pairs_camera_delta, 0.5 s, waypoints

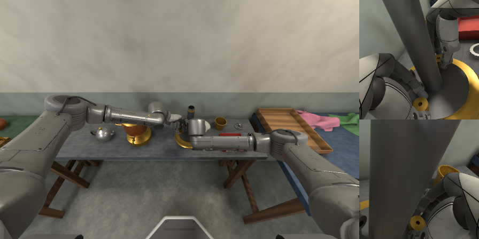R 115 78 801, -17 52 84, 76 -47 45, 18, tips 16 34 134, 25 68 135, 7 68 135, -11 63 132. L 6 75 800, 17 81 55, -76 47 -46, 17, tips 16 -34 134, 25 -67 136, 7 -69 135, -11 -63 131. Base. Head 0 46. Camera 684, 0 -69 -72

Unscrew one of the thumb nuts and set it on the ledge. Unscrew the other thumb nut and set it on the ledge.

R: position x=+1 y=+0 z=+0 rotation rx=-0.1 ry=-21.8 rz=-23.0 grip=-15 thumb thumb_x=+1 thumb_y=+13 thumb_z=-4 index index_x=-1 index_y=-10 index_z=-2 middle middle_x=+0 middle_y=-4 middle_z=-1 ring ring_x=+0 ring_y=+1 ring_z=+0 | L: position x=+1 y=+3 z=-2 rotation rx=-0.3 ry=-21.9 rz=-22.2 grip=-15 thumb thumb_x=+0 thumb_y=-12 thumb_z=-4 index index_x=+0 index_y=+7 index_z=-2 middle middle_x=+0 middle_y=+5 middle_z=-2 ring ring_x=+0 ring_y=+0 ring_z=+0 | base forward=+0 left=+0 turn_left=+0.0 | head pan=+0.3 tilt=-0.1
